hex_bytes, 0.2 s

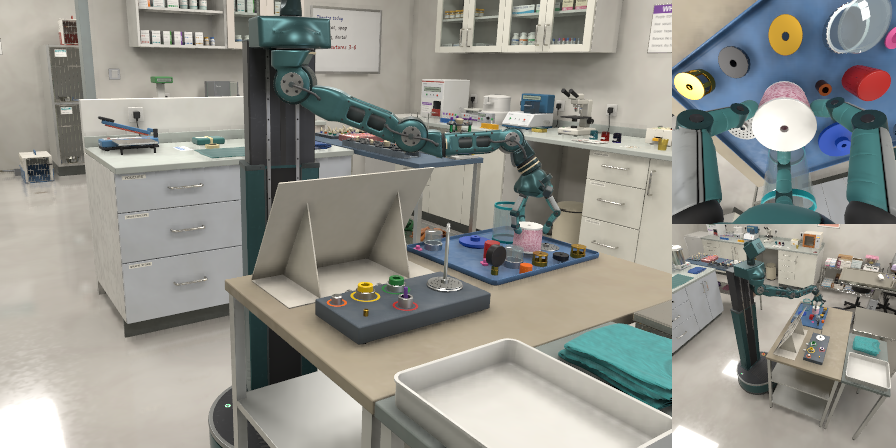R 533 428 1573, 0 100 0, -91 0 42, 68, tips 0 -42 150, 37 21 150, -37 21 149. Base. Camera 508, 0 26 97, 100 -1 0

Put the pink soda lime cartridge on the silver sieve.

8007FD6DE800800800A38800800800800800800800800800800800800
